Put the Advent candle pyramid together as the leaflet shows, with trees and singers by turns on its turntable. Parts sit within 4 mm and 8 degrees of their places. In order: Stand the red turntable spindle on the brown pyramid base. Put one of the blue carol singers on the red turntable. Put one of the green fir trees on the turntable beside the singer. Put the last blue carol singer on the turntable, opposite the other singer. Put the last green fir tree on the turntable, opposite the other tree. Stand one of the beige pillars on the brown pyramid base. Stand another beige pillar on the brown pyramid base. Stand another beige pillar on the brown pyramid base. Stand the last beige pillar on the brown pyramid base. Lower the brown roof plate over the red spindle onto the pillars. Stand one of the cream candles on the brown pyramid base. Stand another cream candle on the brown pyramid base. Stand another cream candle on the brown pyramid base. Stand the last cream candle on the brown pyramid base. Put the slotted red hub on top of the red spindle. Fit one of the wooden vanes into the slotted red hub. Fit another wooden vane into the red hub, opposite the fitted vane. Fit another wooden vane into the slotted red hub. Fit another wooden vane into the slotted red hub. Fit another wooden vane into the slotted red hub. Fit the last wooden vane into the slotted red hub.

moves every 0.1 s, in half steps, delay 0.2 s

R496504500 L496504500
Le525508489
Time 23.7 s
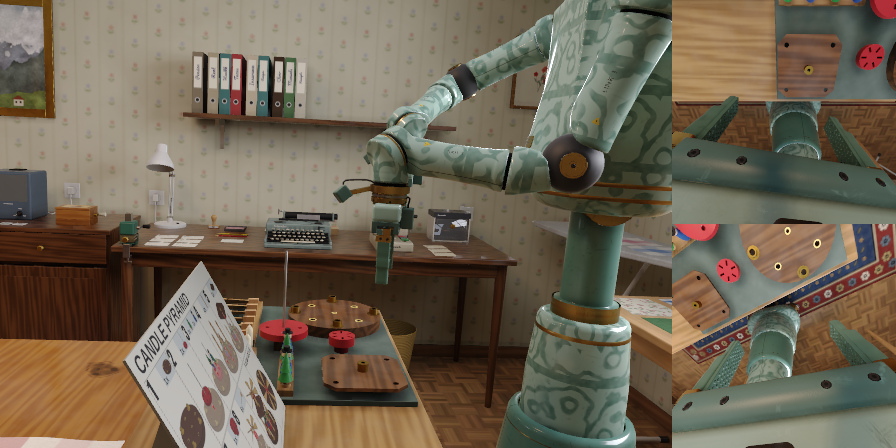C509 R542547576500600500517500599110e577460629 L526559495499600500515500599110e591505472

Le519508473
Le516508465
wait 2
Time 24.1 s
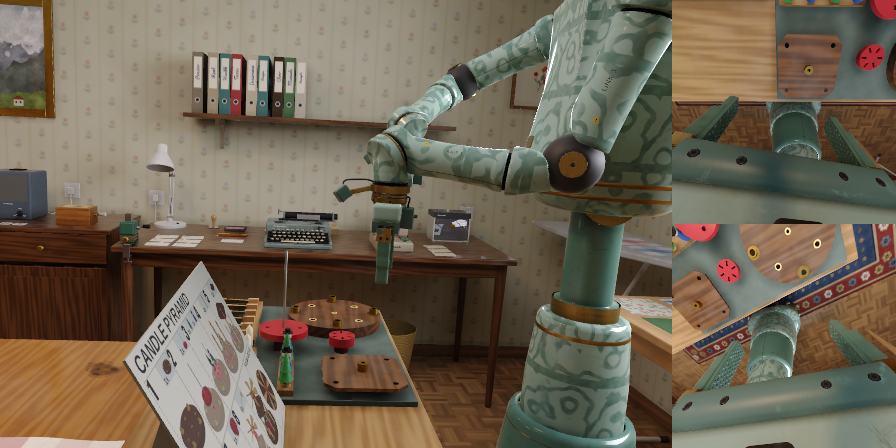C509 R542547576500600500517500599110e577460629 L526559495499600500515500599110e589505468

hold
hold
B502497497
B505491490
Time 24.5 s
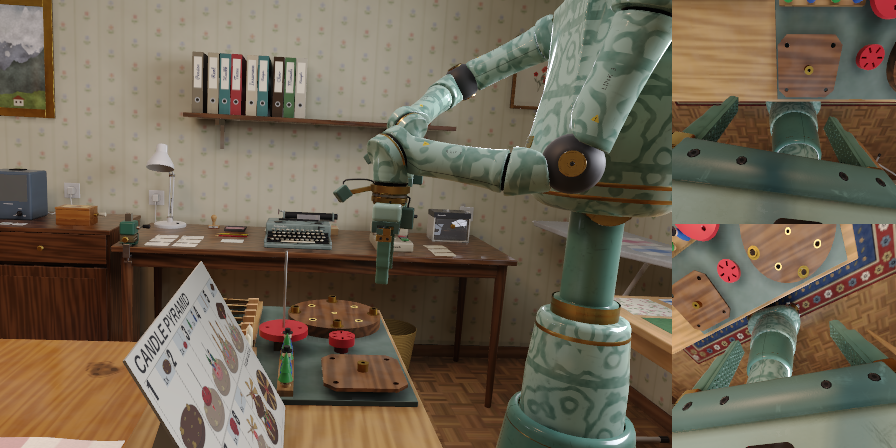C509 R542547576500600500517500599110e577460629 L526559495499600500516500599110e589505467

B510483480
B515475471
B519467463
B522461457
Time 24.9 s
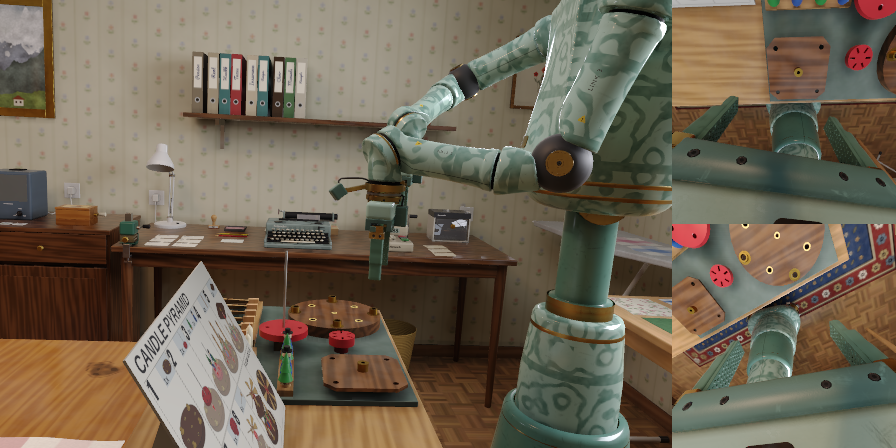C509 R543547587500600500522500598110e580460639 L522559507499600501521499598110e583505477

B524456451
B526451446
B528449443
R497504505 B528448442
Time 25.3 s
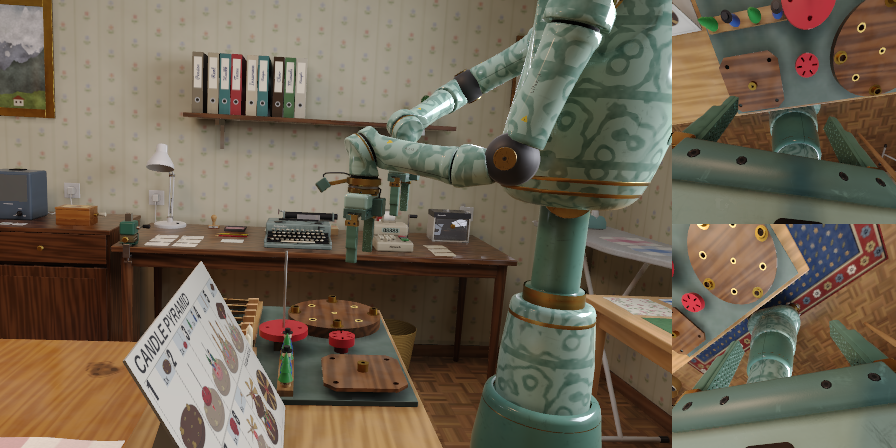C509 R547547619500600500536500593110e591460664 L515559543500600501535500594110e571505504

B528448443
B527451446
B525455450
B523459454
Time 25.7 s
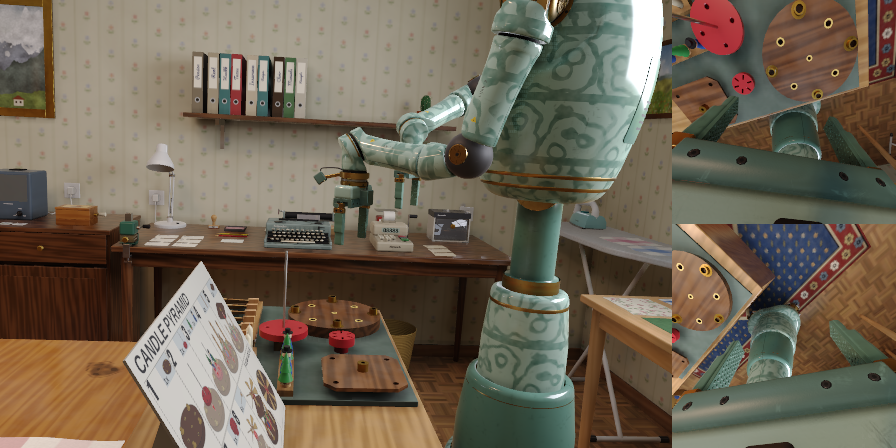C509 R557547655500600499551501586110e609460691 L513559585500600500550500587110e562505536

B519466462
B515473469
B511481478
B507489488
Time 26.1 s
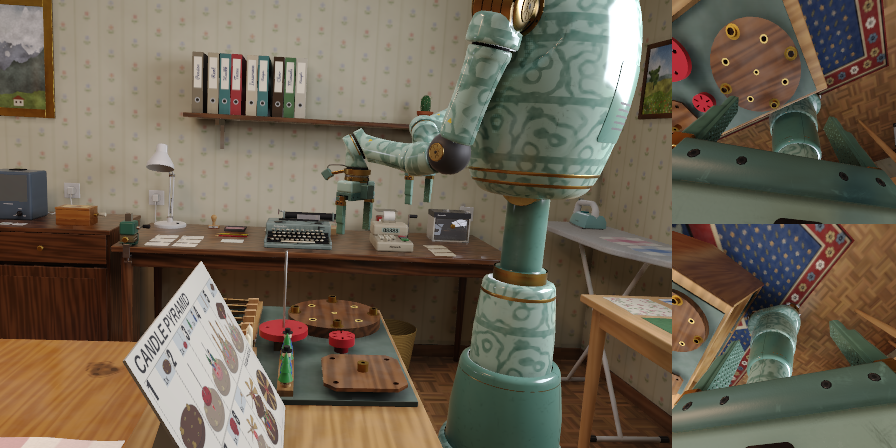C509 R568547679500600499561501579110e624460708 L516559615500600500560500580110e559505560

hold
hold
hold
hold
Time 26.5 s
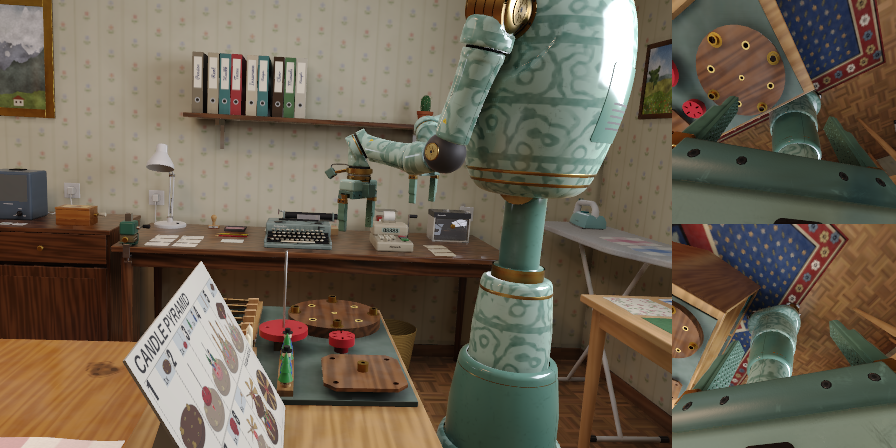C509 R570547683500600500562500578110e627460712 L517559620500600500561500579110e559505565

hold
hold
hold
hold
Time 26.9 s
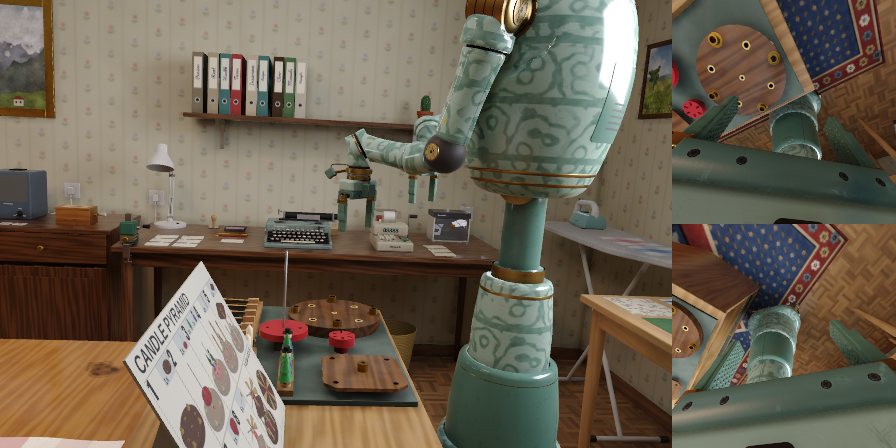C509 R570547683500600500562500578110e626460711 L517559620500600500561500579110e559505565

L495504502
L490498508501504503500
L478490519506510507500e497504477
L464482530508516510500e478500470
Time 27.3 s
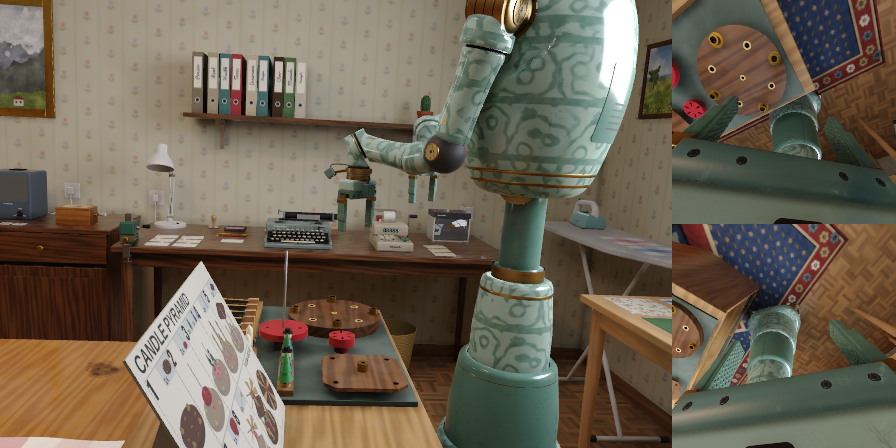C509 R570547682500600500562500578110e626460711 L516558620499600501562500578110e558505565

L455474536511522514500e460496466
L448466540512530517500e444490459
L446464537512536517500e430480452
L448466527509538515500e420470445
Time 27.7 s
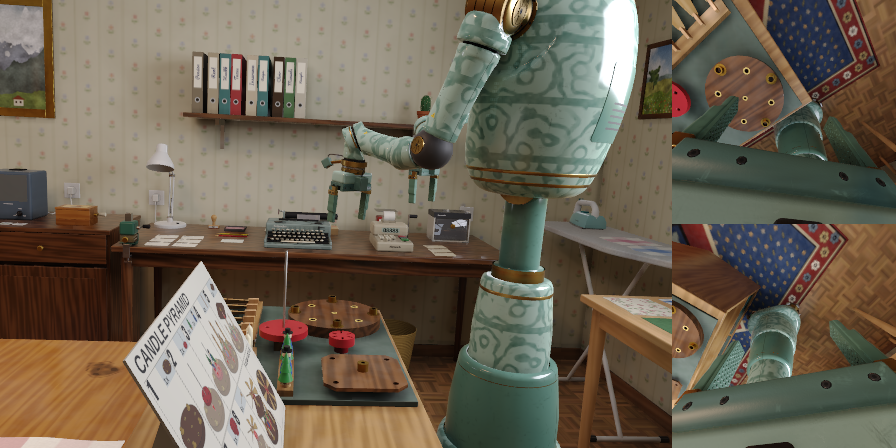C509 R570547682500600500562500578110e626460711 L509553625491599508572501570110e551504563

L447470509504538515500e410458437
L447480486499538511500e405444425
L445490457495536506500e405428414
L442498425490530502500e411414406
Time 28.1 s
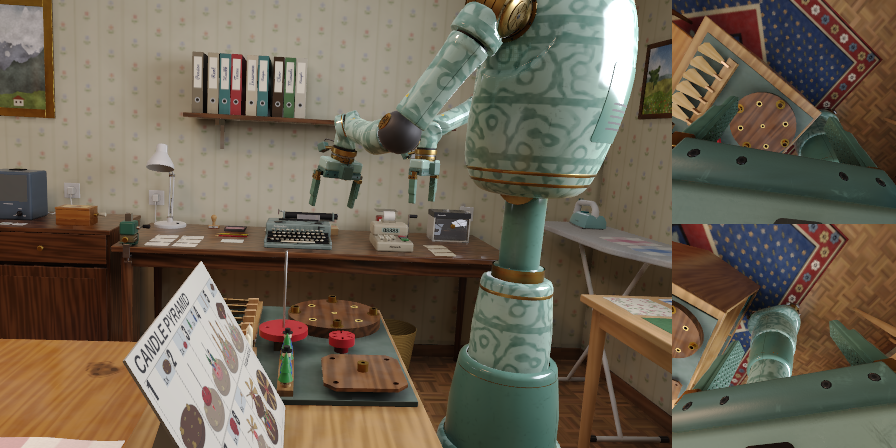C509 R570547682500600500562500578110e626460711 L497544628481597516589510544110e526492553

L440502395486520498500e422402398
L440504369484510492500e435394393
L443504351483500490500e454392389
L450500340486490487500e474396389
